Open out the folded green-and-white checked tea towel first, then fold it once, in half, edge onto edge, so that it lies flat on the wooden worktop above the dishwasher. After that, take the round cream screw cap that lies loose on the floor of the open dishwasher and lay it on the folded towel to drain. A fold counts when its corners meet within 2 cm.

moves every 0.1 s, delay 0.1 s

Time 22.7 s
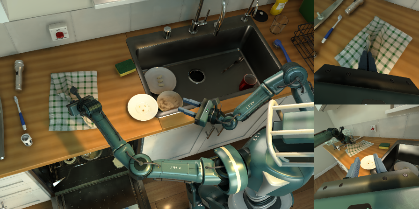C561 R549784406411517543544500590040e648727412 L431807416450572549580517557002e507773332

L531485504481522502500
L531486504482522501500
L531487503483522502500
L531488502485523503500
L530489502491525505500
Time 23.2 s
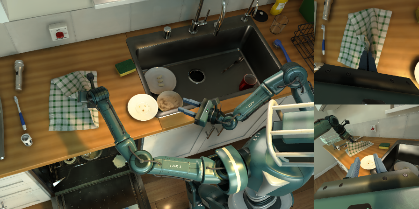C561 R549784406411517543544500590040e648727412 L447800418466585540594532513002e507770335

L529490503498526506500
L529491503502527506500e499499479
L529492503503528506500
L530492503503528507500
L530493502502528507500
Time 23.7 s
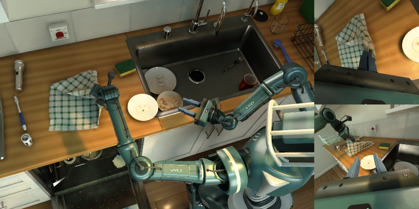C561 R549784406411517543544500590040e648727412 L461795420475585547587541472002e507769328

L531493502502528507500
L531493501502528506500
L531493501503527506500
L530494501503527507500
L531496501507526507500
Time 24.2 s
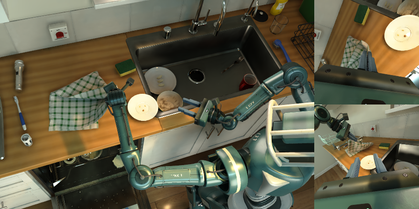C561 R549784406411517543544500590040e648727412 L478791421493580560554554435002e507770321

L532497501512524505500
L532498501516523504500
L531498501517522504500
L532499501518522504500
L532500500519522504500
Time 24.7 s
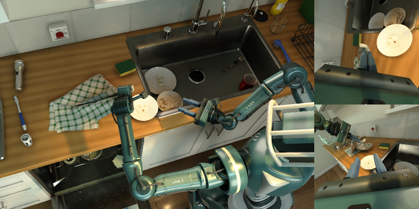C561 R549784406411517543544500590040e648727412 L495789422513565574517572433002e509772312

L533500500519522504500
L533500499518522504500
L533500499518522504500
L530500498518520504500
L519499499512513502500
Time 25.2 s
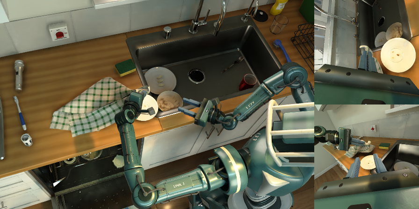C561 R549784406411517543544500590040e648727412 L512789423539542582489591459002e511773306

hold
hold
hold
hold
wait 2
R497503503487501507500e505523526
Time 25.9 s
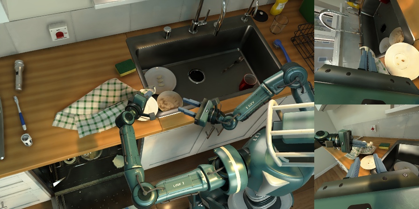C561 R549784406411517543544500590040e648727412 L517789423548534581483594470002e511773306

R494505507474502513500
R493507512468502516500
R493506511468502517503
R493506509468502517500 L500500499501500500500
R493506510468502517500
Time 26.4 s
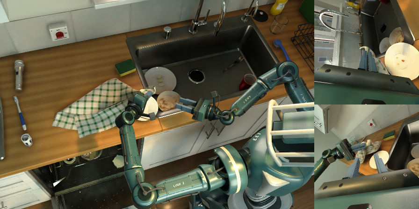C561 R546786410409516538541550577043e651743427 L517789422548534581483594470002e511773306

R493506510468502516500
R493506510468502516500
R493505510468502517500
R494506510469502517500
R494506510469502516500
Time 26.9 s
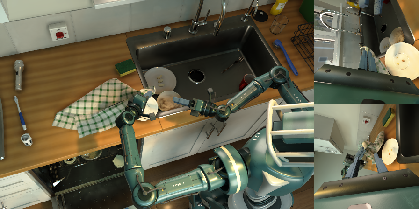C561 R542789415406512533525590537043e656767436 L517789422548534581483594471002e511773306

R494505510471502515500
R496503507481501510500
hold
hold
hold
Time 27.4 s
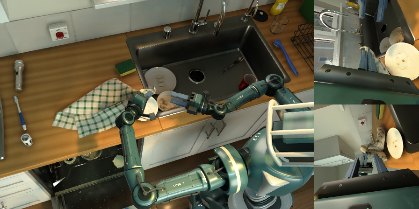C561 R540791419405507532506600497043e658785437 L517789423548534581483594471002e511773306

hold
R502501494489499505500 L500486499492492497500
R503503490478498510500e506528497 L498472498485483493500
R505504488472497513500e509538494 L498463497482477492500
R505504489472497514500e509541491 L497464497482476491500
R505504488472496514500e509543487 L497464496481476490500
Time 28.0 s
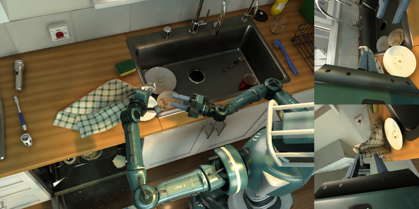C561 R541792416404504528496596473043e660794436 L516780422535544583498589454002e511772304

R505504488472496514500e508543484 L496464496481475490500
R506503489472497514500e508543480 L497464495481475490500
R506504489472497514500e507543475 L498464494482475490500e494485537
R505503489472497514500 L499461494488475489500
R505504489472496514500 L501457494495475489500
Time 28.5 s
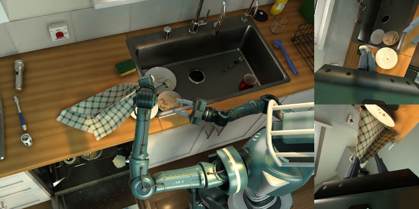C561 R544794410403494522480567429043e664816427 L515761419510566574537567435002e508769317

R505504488472496514500 L502456493500475489500
R506503489472497514500 L503455493502474489500
R506503490472497514500 L503455492503474488500
R506503491474497513500 L503455492503474488500e505475519
R504502494483498509500 L503455492503475489500
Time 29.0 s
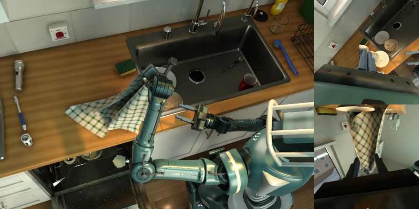C561 R548796405404482522475517405043e667836406 L516739415490567573574554460002e508760329

R502500497493499504500 L504455491503475489500
L504458492507478489500
L504462494512481489500
L504464494515483488500
L504464494516484488500
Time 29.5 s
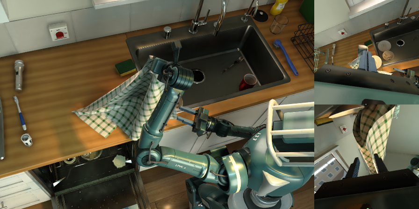C561 R549796403405479523476500403043e668841398 L518718411475564572591541496002e512746338

L504464494517484489500e506486500
L504465494517484489500e507485501
L504465493517484488500e508485502
L504466494516485489500e508485503
L503477496511490493500
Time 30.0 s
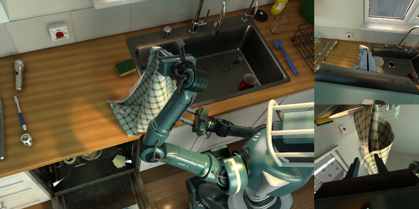C561 R549797403405479523476500403043e668841398 L520698407463546580593514535002e515739339

hold
hold
L499501500
R500500500
hold
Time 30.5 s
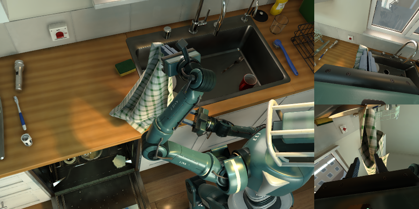C561 R549797403405479523476500403043e668841398 L521692406458541581590504544002e517736340

L500500500
hold
hold
hold
hold
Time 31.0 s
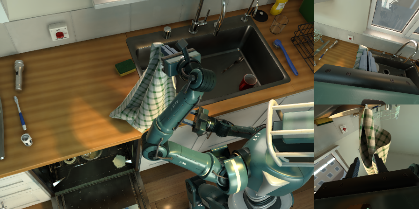C561 R549797403405479523476500403043e668841398 L521692406458541581590505544002e516736340

hold
hold
hold
hold
hold
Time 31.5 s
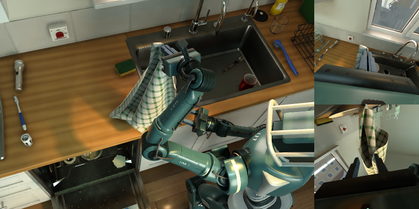C561 R549797403405479523476500403043e668841398 L521692406458541581590505544002e517736340

hold
hold
hold
hold
hold
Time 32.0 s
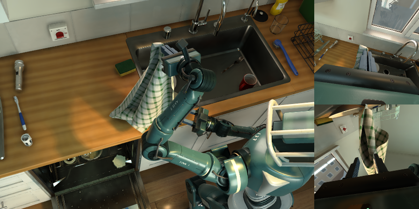C561 R549797403405479523476500403043e668841398 L521692406458541581590505544002e517736340

hold
hold
hold
hold
hold
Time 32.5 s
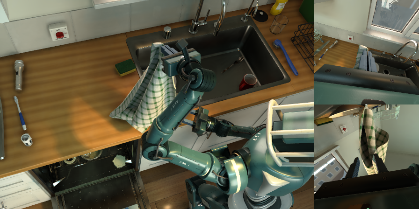C561 R549797403405479523476500403043e668841398 L521692406458541581590505544002e517736340

hold
hold
hold
hold
hold
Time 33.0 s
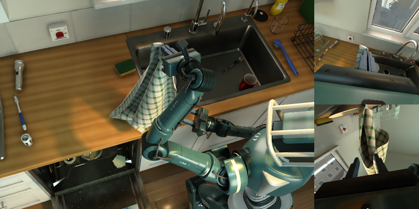C561 R549797403405479523476500403043e668841398 L521692406458541581590505544002e517736340

hold
hold
hold
hold
hold
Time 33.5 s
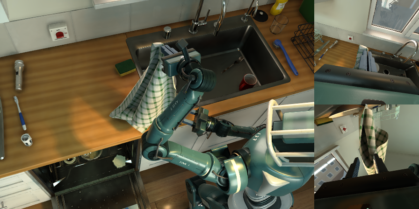C561 R549797403405479523476500403043e668841398 L521692406458541581590505544002e517736340

Re500498505
Re501495510
Re501493514
R501497498501500503512e501497506
R503491493502499510500e501509484
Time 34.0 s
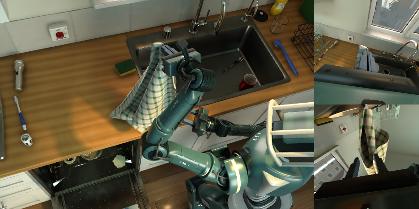C561 R549796403405479523476500403044e668839402 L521692406458541581590505544002e516736340

R504489490503498513500e501513475
R503494493502498508500e502505491
Re502494513
Re502488525
Re501485528
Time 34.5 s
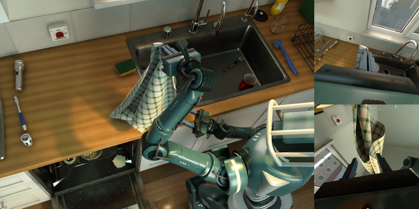C561 R550793400408466520478500402055e669841399 L521692406458541581590505544002e517736340

R501499500500500501510e500484527
R503494497502499507500e500496507
R504488492503498513508e499508487
R500487491503498513500e494508484
R494486494502498509500e488500493
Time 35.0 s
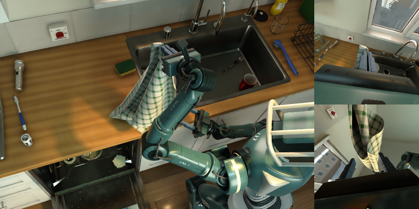C561 R551790399412455518480500402068e669838405 L521692406458541581590505544002e517736340

R488486499
R483486502
R481486504
R481487504
R487491503
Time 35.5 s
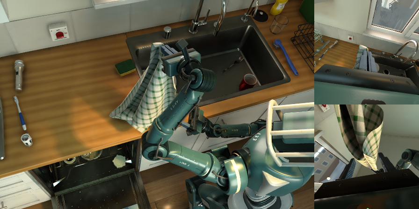C561 R543783399415450516481500402068e661835403 L521692406458541581590505544002e517736340

hold
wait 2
R500500500
hold
hold
R500500500501500501483
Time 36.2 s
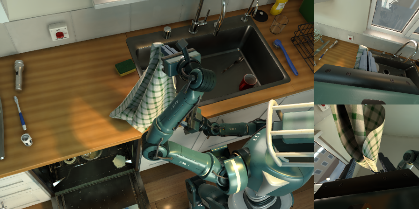C561 R541782399415450516481500402068e657834403 L521692406458541581590505544002e517736340

R500500499501500501466
R500500499500500500500
R500500499
hold
hold
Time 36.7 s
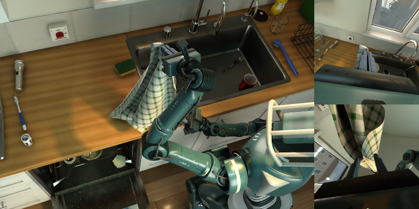C561 R541782399415450516481500402037e657834403 L521692406458541581590505544002e517736340

hold
R500500499500500500483
hold
R500499499500500500468
R500499499
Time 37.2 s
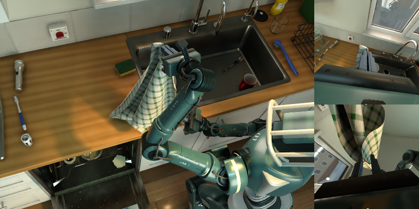C561 R541782399415450516481500402018e657834403 L521692406458541581590505544002e517736340

R500500499
hold
hold
hold
hold
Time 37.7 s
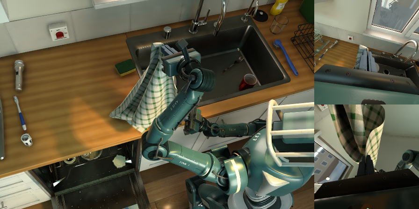C561 R541782398415450516481500402002e657834402 L521692406458541581590505544002e517736340

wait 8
R500499500501501500500 L498499499501499499500
R500493501505503497500 L486498494504496495500
R500486502509505495500 L472496489508493491500
R499482502511506494500 L464495486511491488500
R500482503512507494500 L464495486512491488500
R500482503512507493500 L465495486511491489500
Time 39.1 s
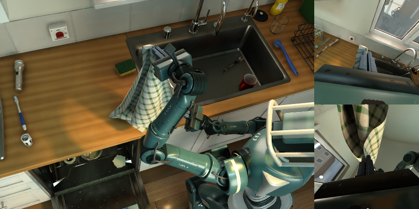C561 R541777399413453516476511404002e656831406 L511691402456537582585490551002e515739337

R500480503512507493500e496470531 L465495485511491489500
R500477503513507493500e495465531 L465494485512491488500
R500475503513507493500e495461530 L466494486512492488500
R499472503514507492500 L466495486512492489500
R499468503514507492500 L466495486512492489500
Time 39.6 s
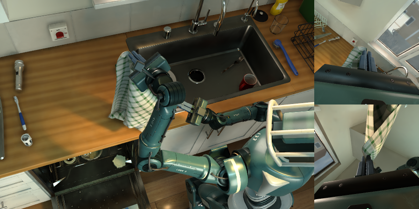C561 R541766400411459517467536413002e653815421 L494688394450530581572462558002e512744332

R499466503514506492500 L467494486513492489500
R499465503514506492500e496447520 L467494486513492489500e498504492
R499463504514507492500e497443516 L468494486513492489500e499503492
R499462504514507492500e497442511 L469494486513493489500
R499459504515506491500e500440508 L472493488513493490500
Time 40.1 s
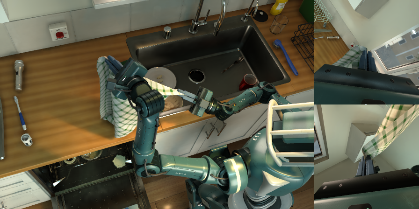C561 R540750402408466518464559427002e650789432 L478686387445522580556439556002e511747328

R499456504515506491500e504436504 L474493489513494490500
R499453503515505491500 L477493490513494490500
R499451503515505491500 L478493490513494490500
R500450503516505491500 L479493491513494490500
R500450503515505491500 L480493491513494490500
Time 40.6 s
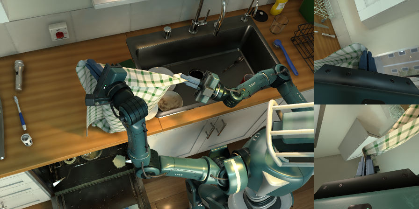C561 R539725403405476520469582453002e652757433 L463682381439514578535416542002e511748327

R500450503514505492500e512441478 L483493492513495490500
R499449503514504492500 L486492493512495491500
R499448502513504493500 L489493495512496491500
R500448502512504493500 L491493496512497491500
R500448501512503493500 L492494497513497491500
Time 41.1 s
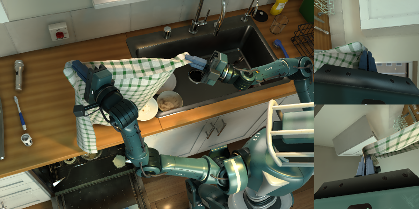C561 R539698405404483522478595478002e658728421 L455678376434507574517404524002e511746328

R500447502512503493500 L494493497513497492500
R500447501512503493500 L494494497512497492500
R500451500511503494500 L494494497511498492500
R500469500507502496500 L496496498507499494500
R500489501 L498498500503499498500
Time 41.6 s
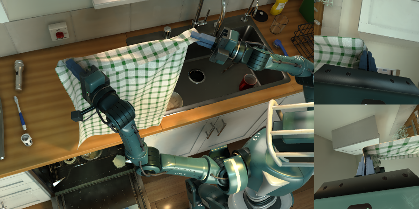C561 R539671405404489525489599500002e656714403 L451675375431501572501400503002e511746329

L500500501
R500500502501500500500
R500500501
hold
hold
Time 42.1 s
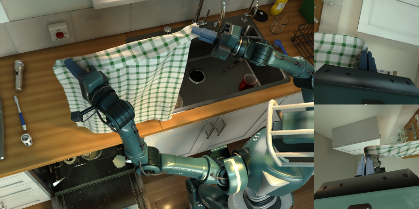C561 R539668405404490525490599503002e654714401 L451675375430500572500400500002e511746329

hold
hold
hold
hold
hold
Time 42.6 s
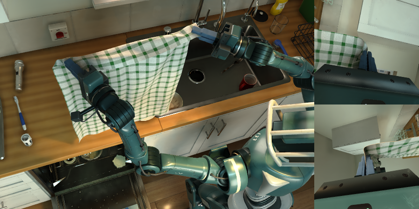C561 R539668405404490525490599503002e654714401 L451675375430500572500400500002e511746329

hold
hold
hold
hold
hold
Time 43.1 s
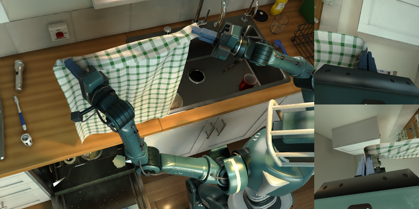C561 R539668405404490525490599503002e654714401 L451675375430500572500400500002e511746329

hold
hold
hold
hold
hold
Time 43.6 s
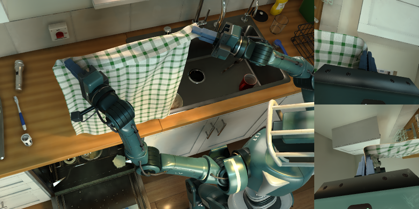C561 R539668405404490525490599503002e654714401 L451675375430500572500400500002e511746329

hold
hold
hold
hold
hold
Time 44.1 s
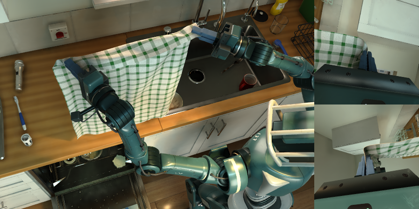C561 R539668405404490525490599503002e654714401 L451675375430500572500400500002e511746329

hold
hold
hold
hold
hold
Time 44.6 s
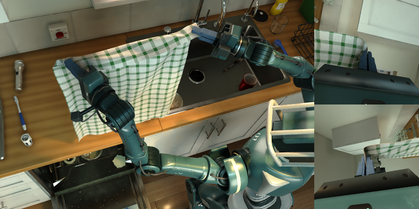C561 R539668405404490525490599503002e654714401 L451675375430500572500400500002e511746329

hold
hold
hold
hold
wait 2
R504506496 L502506495
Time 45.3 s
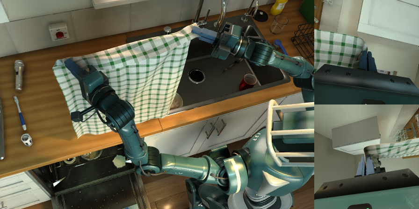C561 R539668405404490525490599503002e654714401 L451675375430500572500400500002e511746329

R508513493500499499500 L503513491
R509517495e519495510 L503518492
R506518500499499498500 L501519499
R502519508499501498500 L498519508499501499500
R498521516499503498500 L495520515498501498500
